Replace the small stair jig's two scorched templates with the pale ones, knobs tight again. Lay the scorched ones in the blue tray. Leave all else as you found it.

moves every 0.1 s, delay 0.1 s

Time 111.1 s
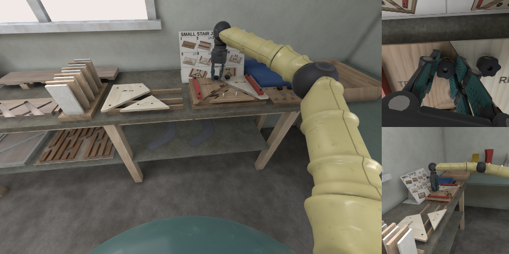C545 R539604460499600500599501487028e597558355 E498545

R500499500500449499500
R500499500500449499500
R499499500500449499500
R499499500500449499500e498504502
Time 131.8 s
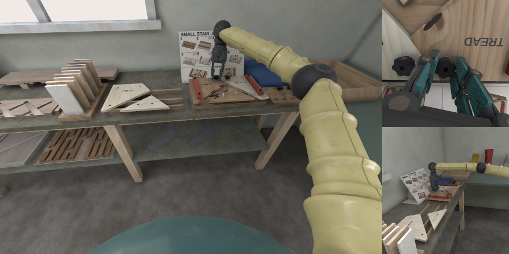C545 R539603461499600500400499507029e597560355 E498545

R500500499499460499514
R500500499500480499500
hold
hold
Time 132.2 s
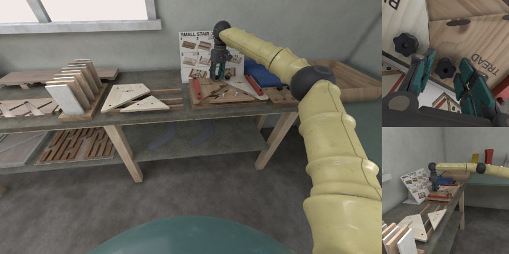C545 R539604460500600500408500461044e597561356 E498545

R499499500
hold
hold
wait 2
R500499500500522500500
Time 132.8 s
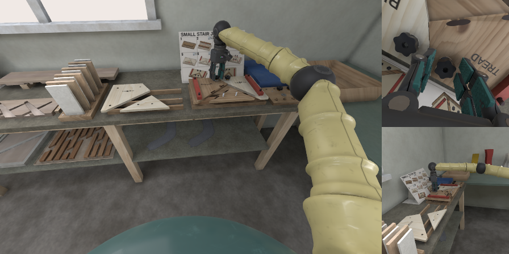C545 R539604460500600500408500461044e597561356 E498545

R500499500500543500500
R500500500500551500500
R500500499500552500500
R500500499501552500500
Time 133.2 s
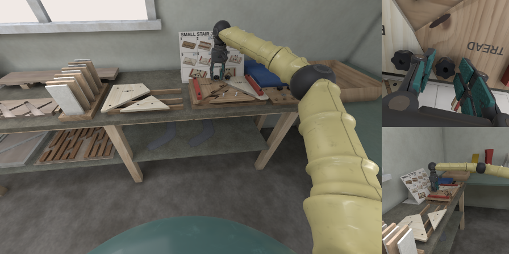C545 R539604461500600500401500511044e597560356 E498545

R500500500501552500500
R499500500500552500500e499503500
R499499500500552500500
R499500500500552500500
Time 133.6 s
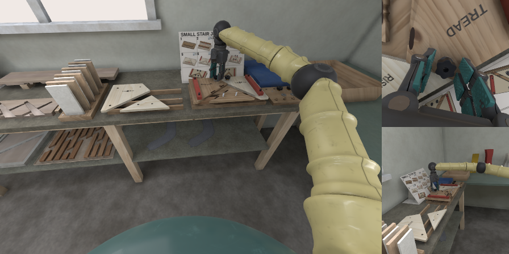C545 R539603460500600500438500578044e597560356 E498545

R500499500501551500500
R500500500501551500500
R500499500501552500500
R500499499500552500500
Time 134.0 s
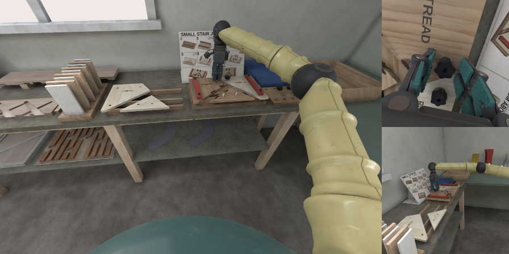C545 R539604461500600500511500599044e597559355 E498545

R500499499500552500500
R500500500500552500500
R499499500501552500500e500500500
R499499500501551500500
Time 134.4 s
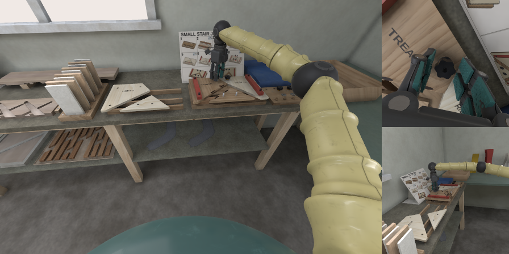C545 R539604460500600500578500563044e596558355 E498545

R500499499500552500500
R500499500500552500500
R500500500501552500500
R500500500501552500500
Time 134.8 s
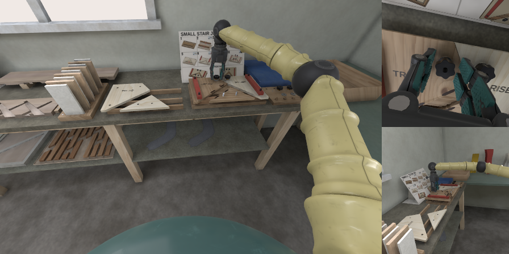C545 R539603460500600500599500490044e596557355 E498545

R500500499500552500500e500500500
R499500499500551500500
R499500500500551500500
R500499500501552500500
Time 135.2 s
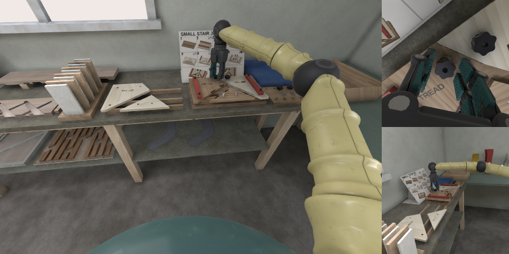C545 R539603460500600500563500423044e597556355 E498545

R500499500501552500500
R500499500500551500476e499501501
R499499500500537500500
hold
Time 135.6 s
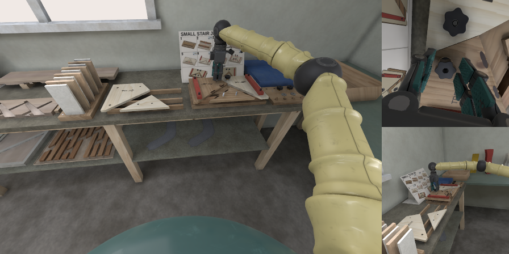C545 R539603460500600500491500400041e597556355 E498545

R500500500500488500500
R500500500500464500500
R500500500500451500500
R500500500500448500500
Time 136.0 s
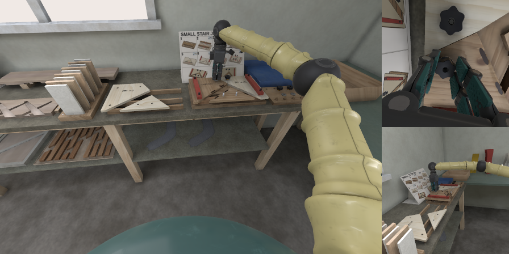C545 R539603460500600500502500400029e597556355 E498545

R500500500500449500500
R500500500499449500500
R500500500499448499500
R500500500500448499500
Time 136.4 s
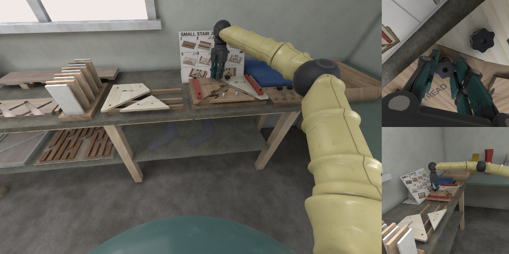C545 R539603460500600500572500430029e597556355 E498545

R500500500500448499500e500505501
R500500500499448499500
R500500500499448499500
R500500500500448499500
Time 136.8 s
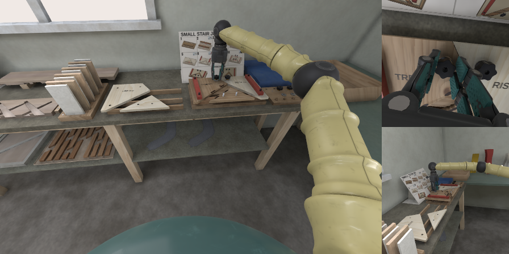C545 R539603460499600500600501501029e597558355 E498545

R500500500500448499500
R500500500499448499500
R499500500500448499500
R499500500500448499500e499505501
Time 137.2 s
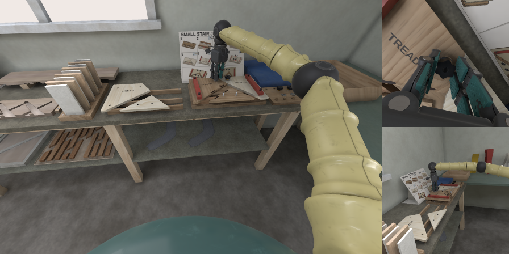C545 R539603460500600500570500571029e597558355 E498545

R500500500499448500500
R500500500500448500500
R500500499500448500500
R500500499499448499500
